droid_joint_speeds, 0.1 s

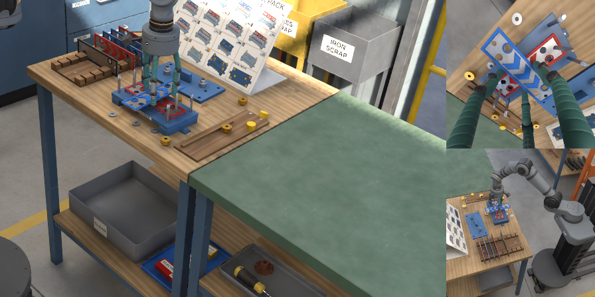R joints 33 9 45 93 -13 49 -58, 496 -359 931, 0 0 -100, -5 100 0, 78. Torso joints 818. Base. Camera -554 -1477 1812, 64 52 -57, 68 -73 10

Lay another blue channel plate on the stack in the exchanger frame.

[0.14, -0.21, -0.21, -0.04, -0.08, 0.29, -1.01, 0.45, 0.000, 0.000, 0.000, 0.00]
